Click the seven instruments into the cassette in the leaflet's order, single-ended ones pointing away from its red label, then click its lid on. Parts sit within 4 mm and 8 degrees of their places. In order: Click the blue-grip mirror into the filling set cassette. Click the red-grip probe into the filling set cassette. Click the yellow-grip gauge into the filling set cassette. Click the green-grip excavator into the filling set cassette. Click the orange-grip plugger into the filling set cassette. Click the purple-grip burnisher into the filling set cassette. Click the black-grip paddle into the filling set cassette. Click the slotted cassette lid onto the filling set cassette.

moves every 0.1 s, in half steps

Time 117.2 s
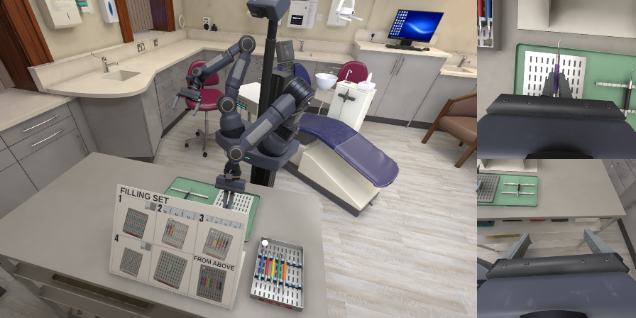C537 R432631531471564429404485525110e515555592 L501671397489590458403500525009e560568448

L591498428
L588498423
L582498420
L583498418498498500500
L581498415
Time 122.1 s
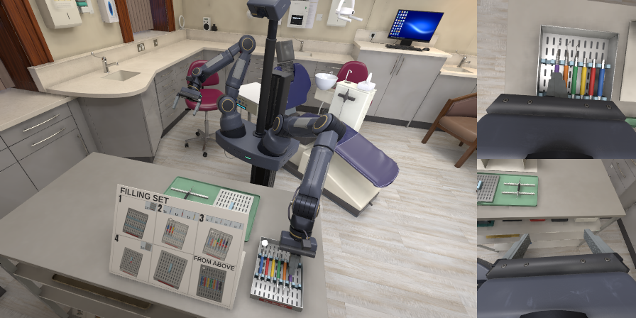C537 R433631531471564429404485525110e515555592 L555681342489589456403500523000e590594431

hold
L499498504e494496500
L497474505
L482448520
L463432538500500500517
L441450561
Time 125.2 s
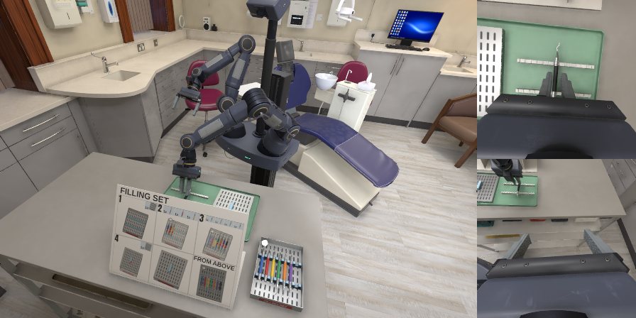C537 R432631531471564429404485525110e515555592 L451677422489590458404500527017e523581454

hold
L502498499
L502500499
L502510499
L504520499
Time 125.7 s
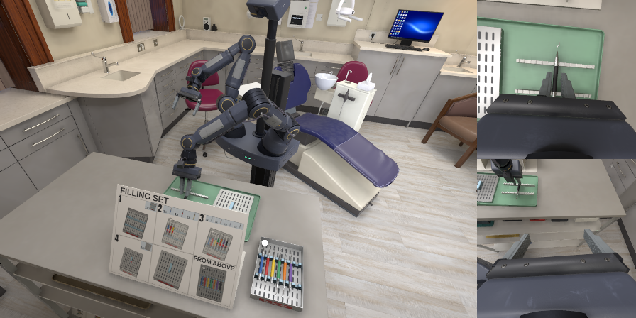C537 R432631531471564429404485525110e515555592 L451678422488590457404500527017e523582454

L504526499
L504522501
L502514500
hold
hold
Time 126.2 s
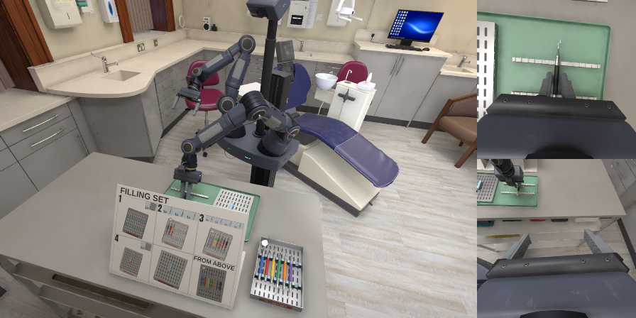C537 R432631531471564429404485525110e515555592 L451683422488590457404500527017e521584453

L501498502500500500483
hold
hold
L502498500
hold
hold
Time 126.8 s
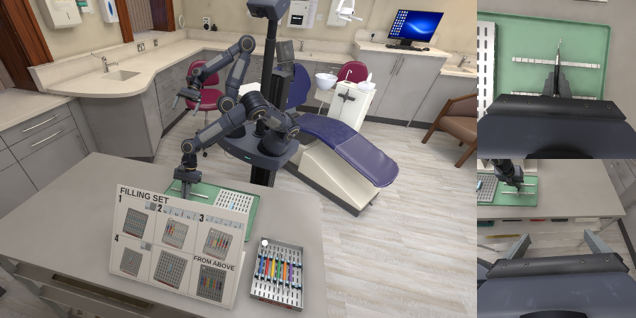C537 R432631531471564429404485525110e515555592 L451683422488590458404500527009e521584453

hold
hold
hold
hold
L504500499
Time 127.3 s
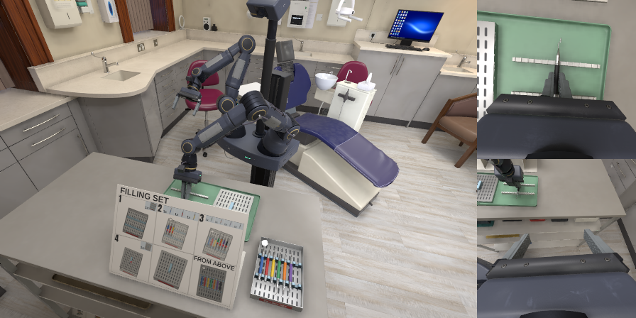C537 R432631531471564429404485525110e515555592 L451683422488590458404500527009e521584453

hold
hold
hold
L504476499
L509452498
L533438486
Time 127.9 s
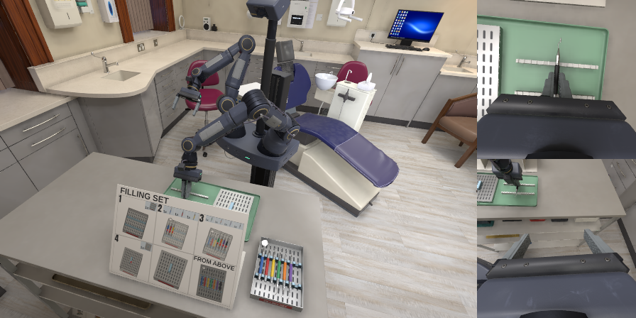C537 R432631531471564429404485525110e515555592 L452679421488590457404500527009e523581453

L562446475
L587466460
L600486455500498500500
L605498452
L607498453
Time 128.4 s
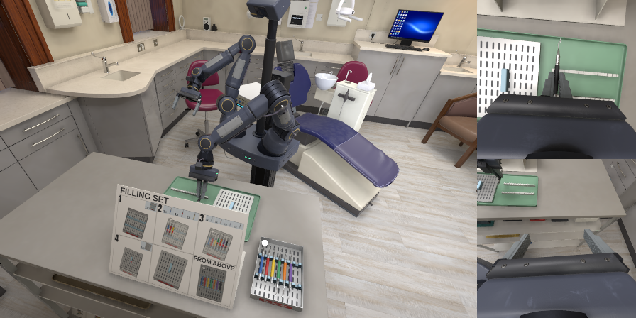C537 R432631531471564429404485525110e515555592 L473671412488590457404500526009e541572450

L607498453
L605498452500498498500
L602498450
L601500445
L602500441500498500500
